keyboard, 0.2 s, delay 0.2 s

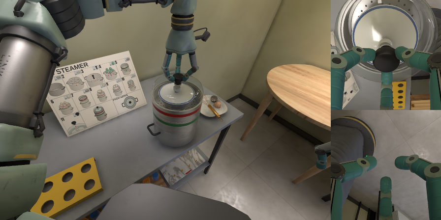R 412 352 151, 0 100 0, 82 0 -57, 30, tips 0 -23 146, 20 12 146, -20 12 146. L 46 264 443, 0 100 0, 83 0 -55, 31, tips 0 23 145, 17 -14 145, -23 -11 146. Base. Head 14 44. Camera 569, 0 70 72, 100 0 0

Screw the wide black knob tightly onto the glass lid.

L> f1 e4 x15
